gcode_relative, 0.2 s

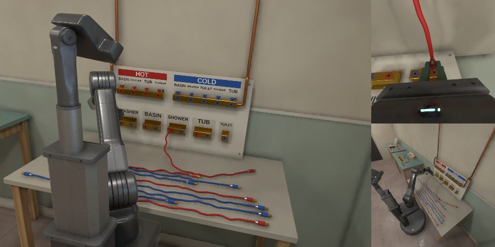R 727 331 940, 50 0 -86, 0 100 0, 16. Base. Camera -701 -380 1531, 92 19 -34, 23 -97 6

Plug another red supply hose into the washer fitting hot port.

G91 G1 X3.3 Y0.1 Z0.8 A-0.1 B0.5 C0.0 S0.0
